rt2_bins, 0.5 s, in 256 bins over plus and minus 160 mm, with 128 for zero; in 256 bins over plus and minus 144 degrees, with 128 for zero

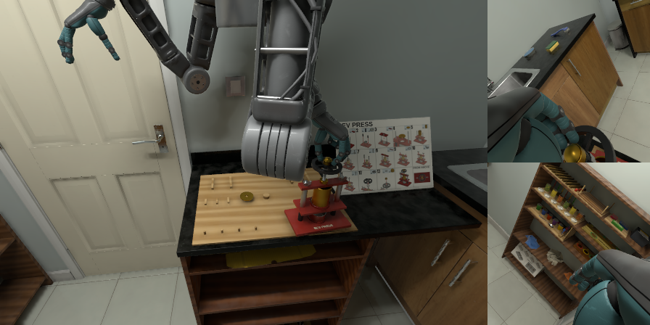R 412 -206 1402, 0 0 -100, 100 0 0, 96, tips 15 -12 123, 21 106 124, 4 106 125, -13 107 122. L -184 127 1122, 0 1 -100, 66 -75 0, 26, tips 16 -27 124, 24 -66 125, 6 -69 125, -11 -43 56. Base. Camera 250 593 1465, -28 -81 -51, -94 34 -2

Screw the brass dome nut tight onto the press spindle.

0 128 128 128 128 128 128 0 128 128 128 128 128 128 128 128 128 128 128 128 127 127 128 128 128 179 187 128 128 128 128 128 128 128 129 128 128 128 128 128 128 128
